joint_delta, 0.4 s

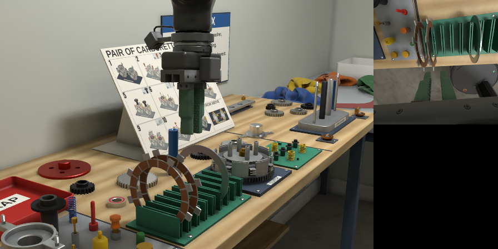R joints 10 40 70 9 70 29, 603 -123 181, 2 15 -99, -67 -74 -13, 16. Torso joints 499. Base. Camera 713 662 394, -13 -96 -26, -99 13 1

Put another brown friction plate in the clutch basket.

R451519498410477572500
